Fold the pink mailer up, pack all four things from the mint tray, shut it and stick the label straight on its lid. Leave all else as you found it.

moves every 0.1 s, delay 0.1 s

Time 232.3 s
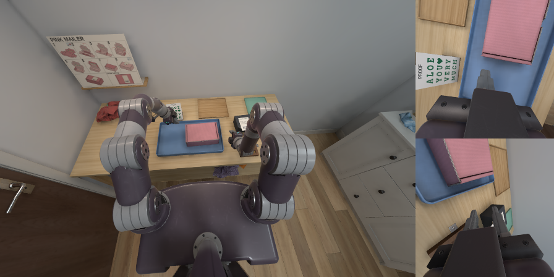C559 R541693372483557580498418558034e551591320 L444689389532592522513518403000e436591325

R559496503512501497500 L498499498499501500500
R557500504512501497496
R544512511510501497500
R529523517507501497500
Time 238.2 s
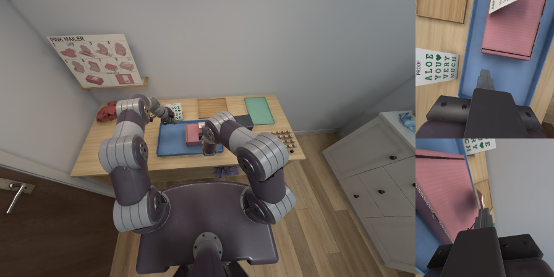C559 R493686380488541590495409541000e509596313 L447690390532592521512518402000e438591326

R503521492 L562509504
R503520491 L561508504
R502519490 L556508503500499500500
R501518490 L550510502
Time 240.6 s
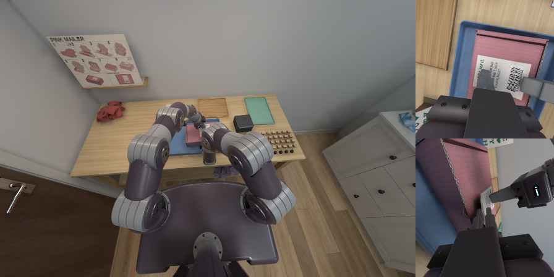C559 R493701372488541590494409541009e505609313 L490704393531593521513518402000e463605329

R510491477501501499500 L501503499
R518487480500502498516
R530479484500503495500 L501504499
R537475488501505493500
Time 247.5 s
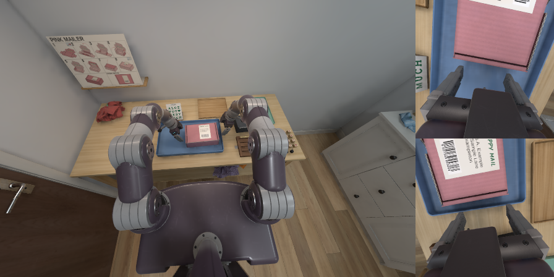C559 R522707390473596504486492599094e540604338 L451709379525596510513507401094e442601327

R499506498
hold
hold
R500499499
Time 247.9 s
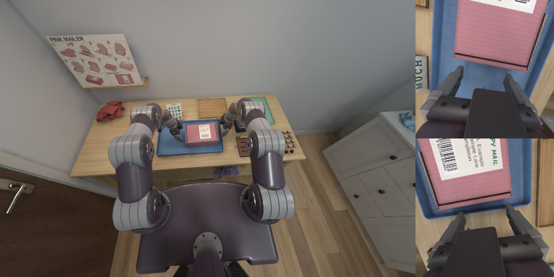C559 R521709390473596504487492599094e540605338 L451709379525596510513507401094e442601327

hold
R499500498 L501499498
R497499494499501500500 L504499496499500500500
R496499491 L506500495
R495499490499500500500 L507500494499500500500
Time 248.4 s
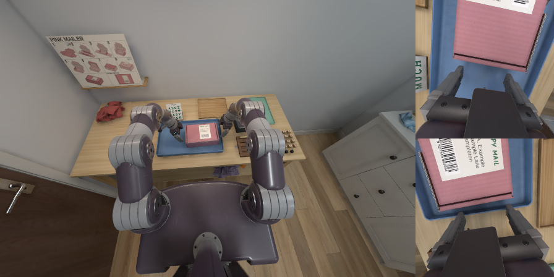C559 R521709389473596503487493599094e539604337 L452709378525597509513506401094e443601327

R495500490499500500500 L506499495
R495500494 L506499497
R496499497 L505500499
hold
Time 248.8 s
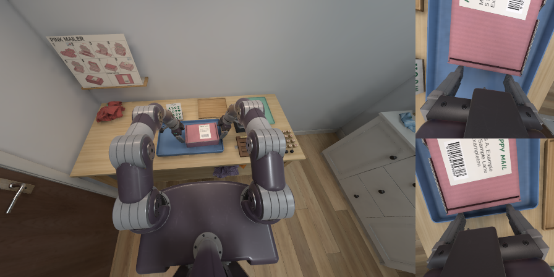C559 R519709386473596502487494599094e538603337 L455709377524597508513505401094e444600327

hold
hold
R499500499
L502499498
R498497499 L502496499
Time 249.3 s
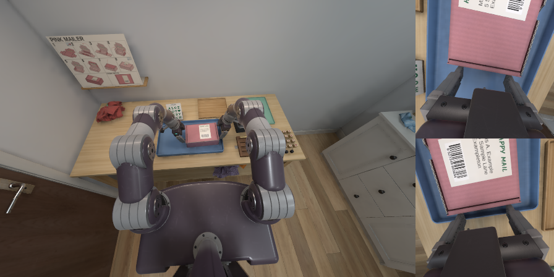C559 R518709386474596502487494599094e538603337 L455709377524597508513505401094e444600327

R497489498 L501490499
R494482498 L498483499
R488477498 L492477498
R482476497 L485475498
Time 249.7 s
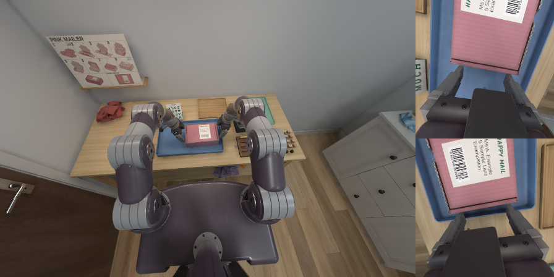C559 R517704386474596502487494599094e536597336 L454704377524597508513506401094e443595325

R478479497 L477479497
R475484497 L472484498
R471488498 L471488497499500500500
R471492497 L474491498
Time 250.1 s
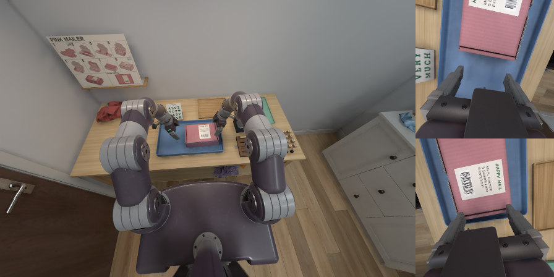C559 R507696385474596503488494599094e530592334 L444696377525597509513506401094e437590324

R475495497 L480495498
R482497498 L487498498
R492498498 L494498498
hold
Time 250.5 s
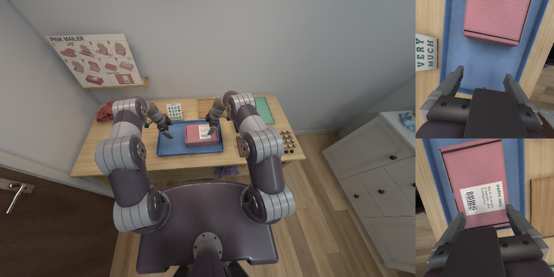C559 R498695384474596502488494599094e526592333 L436695376525597508513505401094e433590323

hold
hold
R521501502 L508513499
R542503504 L514526499
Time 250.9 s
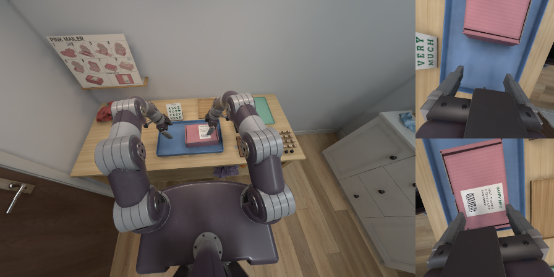C559 R498695385474596502487494599094e528592333 L436695376525597508513505401094e434591324

R552504505499500500500 L515530499
R549507504 L511527499501500500500
R534516502 L507525498
R518525500 L503523498
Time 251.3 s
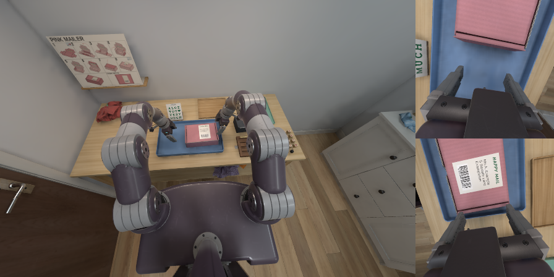C559 R518698387473596501487495599094e538596336 L441708376525597508513505401094e435601326

R505528499 L501521499
R498524499 L501519500
R493514498 L501512499
R489505497
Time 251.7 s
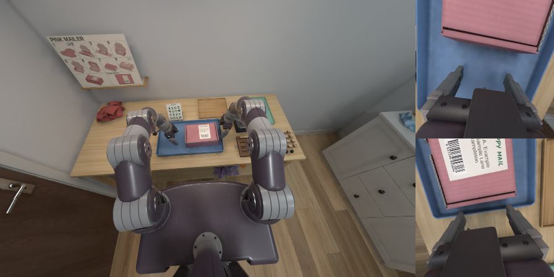C559 R520709387474596501487495599094e539604337 L442717376525597508513505401094e436608327

R486502496
R485503497
R485507497
R484510498
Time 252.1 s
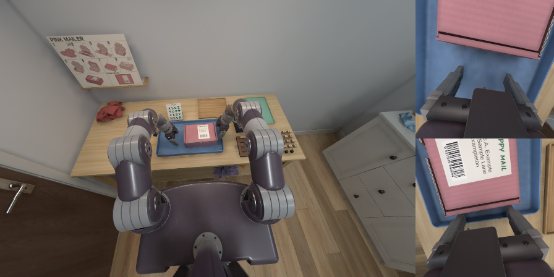C559 R514711386474596501487495599094e535606337 L442717376525597508513505401094e436608327

R485512497
R485512497
R488508497
R490503498
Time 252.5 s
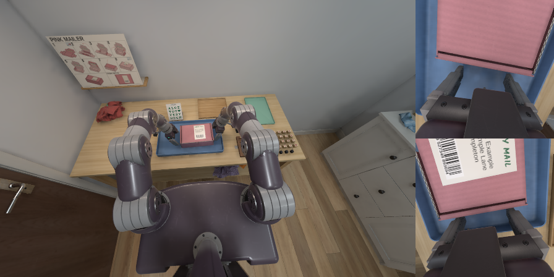C559 R508716385474596501487495599094e531610337 L442717376525597508513505401094e436608327

R493500498
R495499498
hold
hold
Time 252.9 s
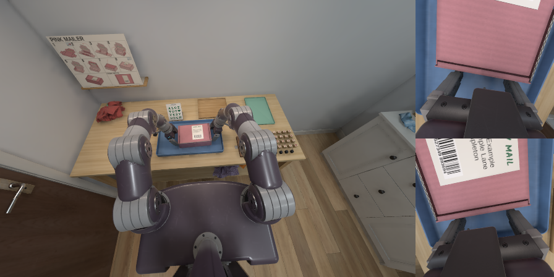C559 R506717385474597502487495599094e530611337 L442717376524597508513505401094e436608327

R498499499
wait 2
R497499498 L504499499
R496499498 L505499500
R496498498
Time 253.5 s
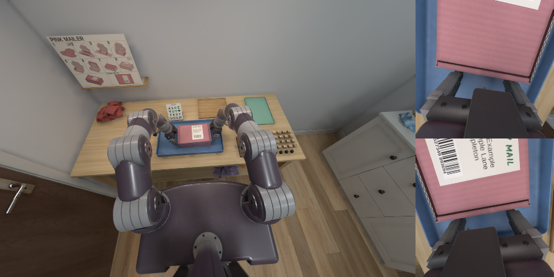C559 R505717385475597502487495599094e529611337 L442717376524597508513505401094e436608327

R496497498 L505498499
R496496498 L505497499
R496495498 L505495499
R496492498 L505492499
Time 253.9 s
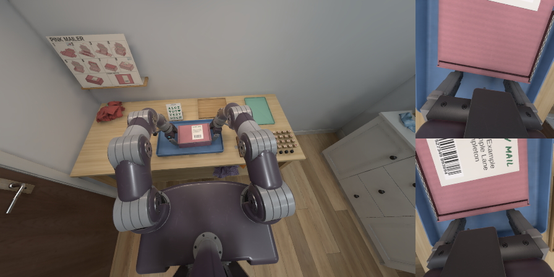C559 R505716385475597502487495599094e529609337 L442716376524597508513506401094e436606327

R496488498 L505489499
R496485498 L505486499
R496483498 L505484498
R496482499 L505483499
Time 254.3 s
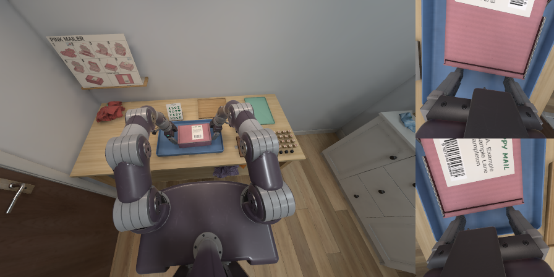C559 R505710385475597502487495599094e529604336 L442710376523597509513506401094e436602326

R496483499 L505484499
R496485499 L505485499
R496487498 L505487499
R497490498 L504491499
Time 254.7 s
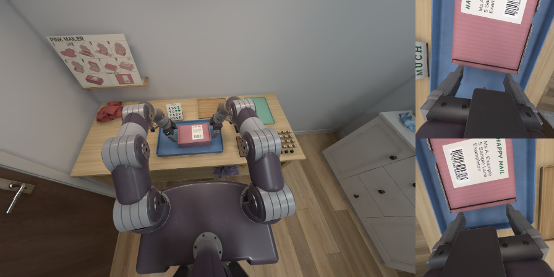C559 R504704385474597502487495599094e529599335 L443704376524597508512505401094e437597325

R500493499 L501494499
hold
hold
R500498499 L501498499
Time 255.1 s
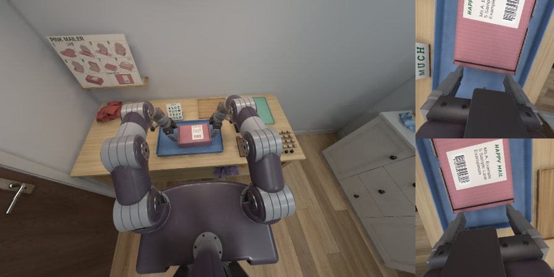C559 R504703385474596502487495599094e529598335 L443703376525597508513505401094e437596325

hold
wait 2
L500499498
R501499498
hold
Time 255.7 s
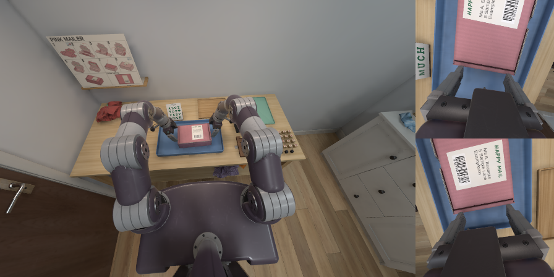C559 R504702385474596502487495599094e529598335 L443703376525597508513505401094e437595325

hold
hold
R511483498 L492482495
R522466496 L482465490
R527456490 L477456484
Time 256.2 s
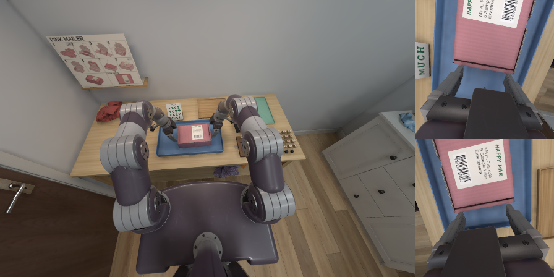C559 R507698384474596502487495599094e532591333 L440698374525596509513506401094e435589321

R529454485 L477454478
R531453483 L476453476
R529456483 L477457477
R518472489 L486473485
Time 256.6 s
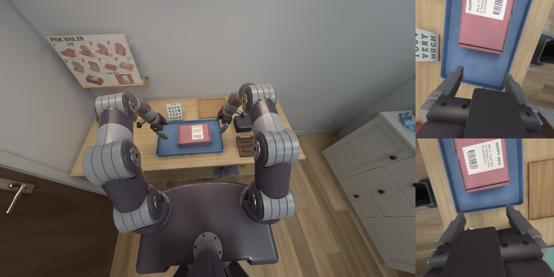C559 R520679379473596502488494599094e540574326 L430679366525596509513506401094e431573312

R507490496 L495490494
hold
hold
hold
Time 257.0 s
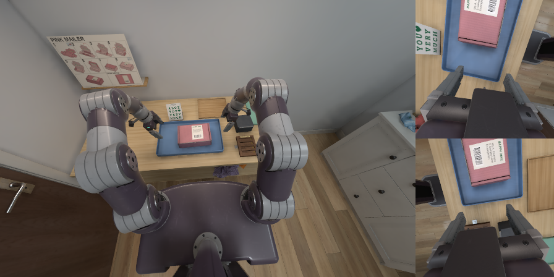C559 R523674377474596501487495599094e541572325 L428674364525596509513505401094e430571311

hold
R501497497 L501498497
L500498497
hold
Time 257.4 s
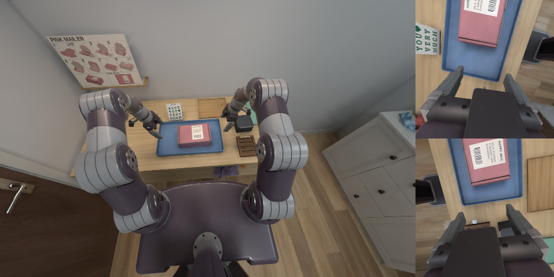C559 R523674377474596502487495599094e541572325 L428674364525596508513505401094e430571311

R500499499
hold
L501499499
hold
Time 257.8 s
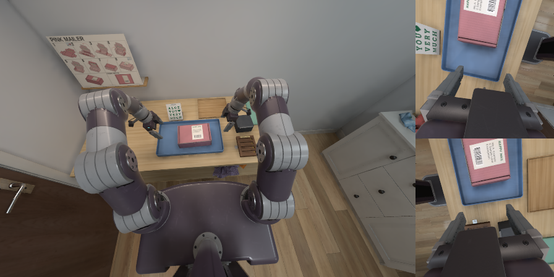C559 R523674377474596501487495599094e541572324 L428674363525596508513505401094e430571310

hold
hold
hold
hold
